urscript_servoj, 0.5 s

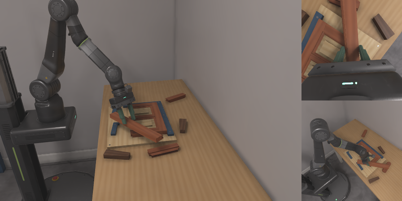R joints 21 32 104 -26 27 54, 483 -270 96, 22 -30 -93, -80 -60 0, 44. Torso joints 469. Base. Camera 465 -1267 655, 11 90 -43, 99 -14 -3
servoj([0.3601, 0.5636, 1.8215, -0.4612, 0.4700, 0.9492])
rq_move(152)
set_torso([0.469])
set_base([0.000, 0.000, 0.0000])

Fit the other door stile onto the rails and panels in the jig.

servoj([0.0943, 0.5208, 1.9222, -0.6148, 0.6524, 1.7141])
rq_move(185)
